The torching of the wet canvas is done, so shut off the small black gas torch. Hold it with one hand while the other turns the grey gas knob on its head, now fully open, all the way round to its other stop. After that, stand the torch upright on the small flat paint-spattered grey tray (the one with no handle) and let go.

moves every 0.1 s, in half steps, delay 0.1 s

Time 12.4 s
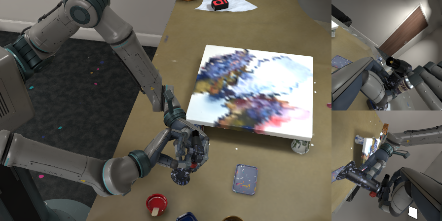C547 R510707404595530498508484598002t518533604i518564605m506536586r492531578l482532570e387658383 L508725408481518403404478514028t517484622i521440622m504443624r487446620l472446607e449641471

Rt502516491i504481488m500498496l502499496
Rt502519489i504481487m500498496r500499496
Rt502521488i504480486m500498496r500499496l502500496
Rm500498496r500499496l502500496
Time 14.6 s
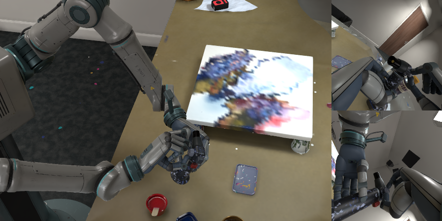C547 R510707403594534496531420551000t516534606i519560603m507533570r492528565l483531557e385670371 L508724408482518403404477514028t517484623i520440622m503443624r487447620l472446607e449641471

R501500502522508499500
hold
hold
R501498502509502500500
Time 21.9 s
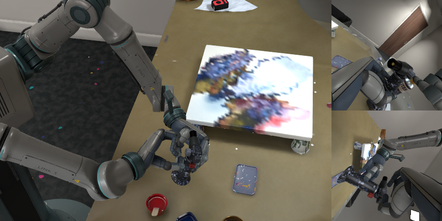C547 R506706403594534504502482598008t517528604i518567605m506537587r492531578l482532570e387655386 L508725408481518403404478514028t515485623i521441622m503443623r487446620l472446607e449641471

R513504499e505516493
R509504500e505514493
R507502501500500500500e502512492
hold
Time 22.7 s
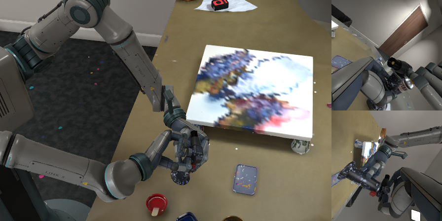C547 R510707403594534504502482598008t517528604i518567605m506537587r492531578l482532570e388659384 L508725408481518403404478514028t516485623i520441622m503444623r488447620l472446607e449641471

R503500501t500505500
R504500500t500504500
R504500500t500502500i500501500
Rt501505497i502492495m500499498r500500498l501500499
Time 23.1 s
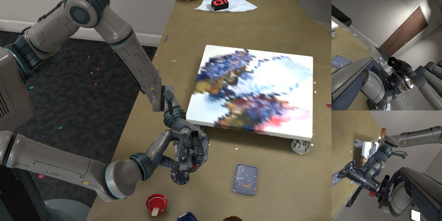C547 R510707403594534504502482598003t517532604i518564605m506537587r492531578l482532570e389659384 L508725408481518403404478514028t516484623i519440622m503444623r488447620l472446607e449641471

Rt502512493i504484490m500498496r500499496l501499496
Rt503518489i505479485m500498496 Lt499457483i501519493r500503499
Ri504481487m500498496r500499496l502499496
Rt502521488i505480487m500498496r500499496l502500496
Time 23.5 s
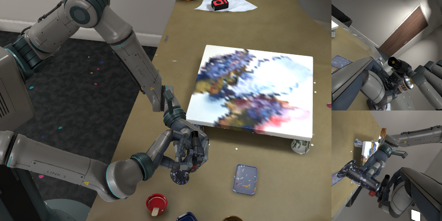C547 R510707403594534504503482598000t518533604i518561604m507535583r492530575l482531567e389659384 L508725408482518403404478514028t516485623i518440622m503444623r487447620l472446607e449641471

Rm500498496r500499496l502500496
Rm500499496r500499496l501499496
Rm500499496r500499496l500499496
Rm500499496r500499496l500499496 Lt498458484i502518494
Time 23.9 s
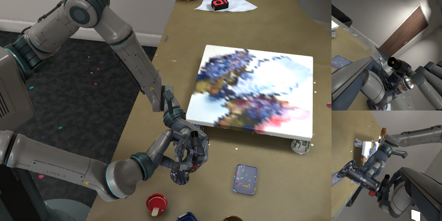C547 R510707403594534503503482598000t518533604i518561605m507533578r492529571l484530561e389659384 L508725408482519403403478514028t516485623i518440622m503444623r487447620l472446607e449641471

Rm500499496r500499496
Rm500499496r500499496l500501498
R500500500502500499500
R500500500509502500500t502520487m500500497r500500497l500501499
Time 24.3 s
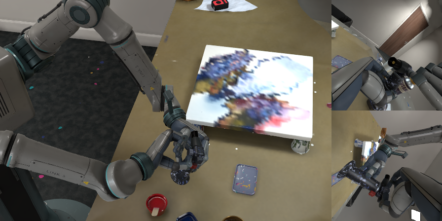C547 R510707403594534503503482598000t518533604i518561605m507532574r492528567l483531558e388659384 L508725408482519403404478514028t516485623i522440622m503444623r487447620l472446607e449641471

R502500499519506501500
R502500499531510501500
R502500499538514502500m500501498r500501498 Lt497457483
R500500500543516503500
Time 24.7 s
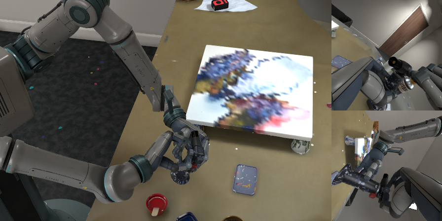C547 R510707403594534503509466594000t516533604i518561604m507532571r492528565l483531557e388660382 L508725408482518403404477514028t516485623i522440622m503444623r487447620l472446607e449641471

R499498498548516503500
R502498499547516501500
R502498499542516501500
R502498499535512501500
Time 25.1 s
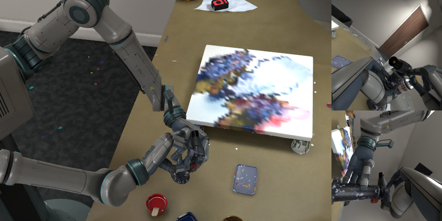C547 R510707402594535503521438576000t514534604i518561604m507533570r492529564l483531556e386664376 L508724408482519403404477514028t516484623i522440622m503444623r487447620l472446607e449641471

R500498500528508500500 Lt496458483m502522487
R502498499516506500500t507520485i504482487r499500498
Rt506521484i504483489
hold
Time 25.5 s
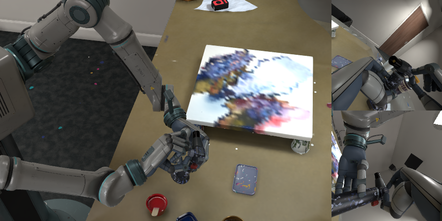C547 R510707402594535503526427563000t515533605i519559603m507533570r492529564l483531556e386667373 L508725408482519403404477514028t517484623i522439622m504443623r487447620l472446607e449641471

Lt495458483i498520493m501521487
R500500500
hold
hold
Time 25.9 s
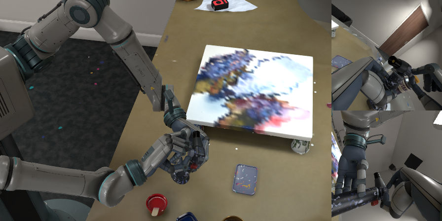C547 R510707402594535503526427563000t516534606i519559603m507533570r492529564l483531556e386667373 L508725408481518403404477514028t516484622i520439622m504443623r487447620l472446607e449641471

Rt505521483i503484490
R500500500 Lt494459484m502522487
hold
hold
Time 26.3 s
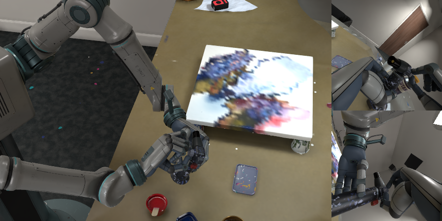C547 R510707402594535503525427563000t517534606i520560604m507533570r492529564l483531556e386667373 L508725408481518403404477514028t516484622i520439622m503443623r487447620l472446607e449641471

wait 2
Rt502511494i500492496r500500499
Rt500499500i500501500r500500499
Rt500497500i500502501r499500500
Rt500495500i500505501r499500500
Rt499489499i499512502m500500505r500500503l500500502
Rt500489499i498516501m500501510l500500508 Lt495459484m502523487r501506498
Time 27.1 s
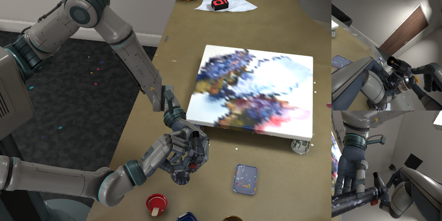C547 R510707402594535503525427563002t517531606i519563604m507533570r491528565l483531556e386667373 L508725408481518403404477514028t513484622i520440622m503442624r487445621l472446607e449641471

Rt500490501i498511501m500501511r500502509l500500510
Rt500496500i498506500m500503510l500500506 Lt497459484i500518494
Rt500499500i499499500m499503507r500501504l500500505
Rt500501499m499502505r500501503l500500504 Lt503458484i500515495
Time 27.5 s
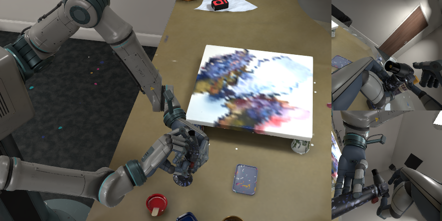C547 R510707402594535503526427563019t516520606i517576605m507534581r492530573l482531565e386667373 L508725408481518403404478514028t509484622i520441622m504442624r486443622l472446607e449641471

R498498501r500501503
R495498503r500501503l500501502 Lt505458484
R489496501m500501501l500501502
R481492499l500501502
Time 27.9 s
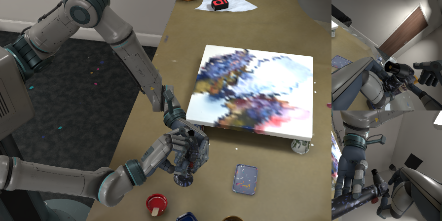C547 R509707402594535503526427563019t516521605i517574605m506536586r492531577l482531568e385666373 L508725408481518403404478514028t509484622i520441622m504442624r486443622l472446607e449641471

R466486496l500501502 L504500502500496500500t505458484
R450480494 L508500507501492497500
R444478490 L516498512502484495500t506458484
R443478484 L523498517501478493500
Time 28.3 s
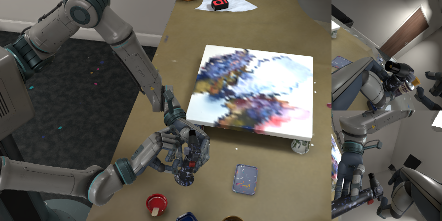C547 R503704402594535503526427563019t516521605i517574605m506536586r492531578l482532570e380661369 L509725408484519403403479512028t510484622i520441622m504442624r486443622l472446607e449641471

R444482479 L530498520501472490500
R447482475 L535500522503468489500
R446482473 L537500521503468489500
R446482473 L536500523503466489500t505457484r501507497
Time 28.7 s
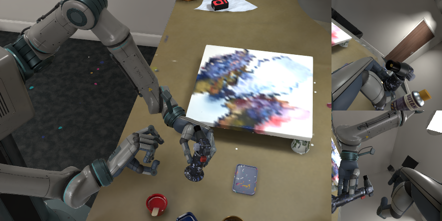C547 R490700398594535503526426563019t516521605i517574605m506536586r492531578l482532570e370654364 L516725413505520402401485492028t512485623i520441622m504442624r486444621l472446607e447641468

R447482475 L535498522503466489500
R448480472e445486476 L537500521501466490500
R451482475 L537500521501466490500
R458486478500498500500 L537500521503466489500e492516461
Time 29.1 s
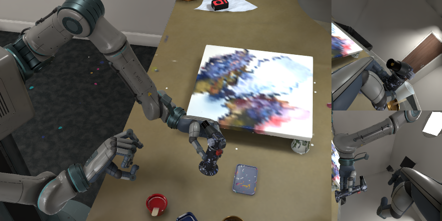C547 R477695391594535503526426563019t516521605i517574605m506536586r492531578l482532570e356649358 L527725418533520408407495465028t514485623i520441622m504443624r486446620l472446607e446643460

R468488484 L537500521503466489500e494520460
R475492489 L538502522503466489500e496524465
R485496494 L541518523501468490500e506536467
L545540523501468490500e522556467
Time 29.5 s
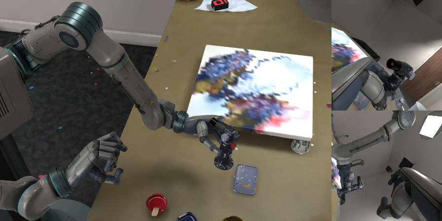C547 R470693388594535504525426563019t516521605i517574605m506536586r492531578l482532570e350647357 L534725423554519418416502446028t514485623i520441622m504443624r486446620l472446607e445646454

L544564521502472492500e533574470
L540582519503478494500
L535584517502484495500
L527574515500488496500
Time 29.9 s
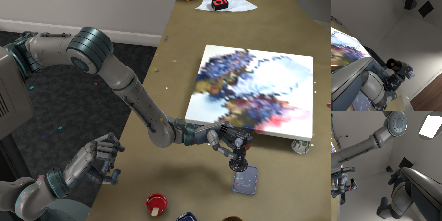C547 R470693388594535504525426563019t516521605i517574605m506536586r492531578l482532570e350647357 L545740428571516432430509429028t514485623i520441622m504443624r486446620l472446607e453666447

L520558512501490497500t504457483m501523486r502506497
L514542508501492497500
L509524504
L504508502500498500500
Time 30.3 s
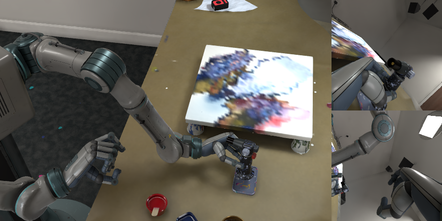C547 R470693388594535504525426563019t516521605i517574605m506536586r492531578l482532570e350647357 L549751430576515436435510425028t515485623i520441622m504443623r487447620l472446607e456676447

L500500500t501457484i500517494
hold
hold
L500500500
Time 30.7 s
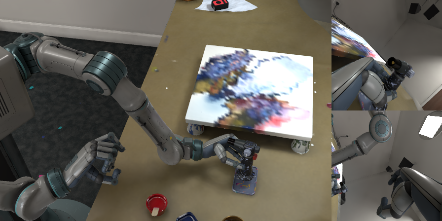C547 R470693388594535504525426563019t516521605i517574605m506536586r492531578l482532570e350647357 L550752430576515437435510424028t516485623i520440622m504443623r487447620l472446607e456677447

hold
L500504500
L502508499503500501500
L503510498
L503510498503500501500
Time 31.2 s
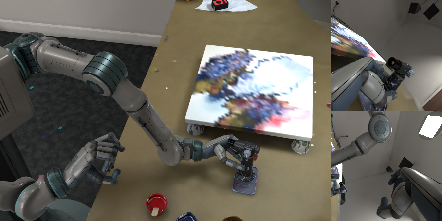C547 R470693388594535504525426563019t516521605i517574605m506536586r492531578l482532570e350647357 L550753430576516437435511425028t516485623i520440622m504443623r487447620l472446607e457678447

L502510499503500501500
L502510499503500501500
L502510499t500457483
L500508500
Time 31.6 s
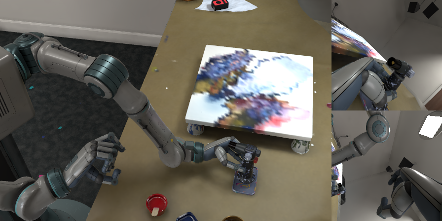C547 R470693388594535504525426563019t516521605i517574605m506536586r492531578l482532570e350647357 L551755430576517437435512425028t516485623i520440622m504443623r487447620l472446607e457680447

L500508500
L500508500
L500508500
L498508501
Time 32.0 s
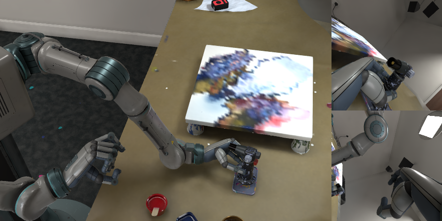C547 R470693388594535504525426563019t516521605i517574605m506536586r492531578l482532570e350647357 L551758430576517437435512425028t516485623i520440622m504443623r487447620l472446607e457682447

L498508501
L499508498t499458483r500504498
L500510500
L500498500
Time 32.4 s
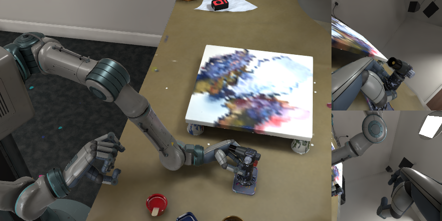C547 R470693388594535504525426563019t516521605i517574605m506536586r492531578l482532570e350647357 L551759430576517437435512425028t516485623i520440622m504443623r487447620l472446607e457683447

hold
hold
hold
L498500501
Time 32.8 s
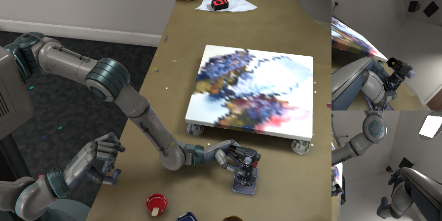C547 R470693388594535504525426563019t516521605i517574605m506536586r492531578l482532570e350647357 L551759430576517437435512425028t515485623i520440622m504443623r487446619l472446607e457683447

hold
Lt499475494i500509497m501513493r501502499
Lt500498500i500501500m500501500r500501500
Lt500502500i500498500m500498500r500498500l500498500
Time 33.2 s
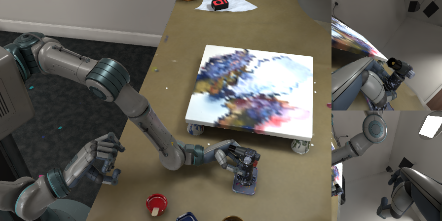C547 R470693388594535504525426563019t516521605i517574605m506536586r492531578l482532570e350647357 L551759430576517437435512425029t515485623i521440622m505442624r487446620l472446607e457683447

Lt500503499i500496500m499496500r500496500l499496500
Lt500504498i500490500m500484500r500487499l499489501
Lt500512498i500481500m500474498r500471500l498475500
Lt500513500i500474500m500473499r500467500l499470498
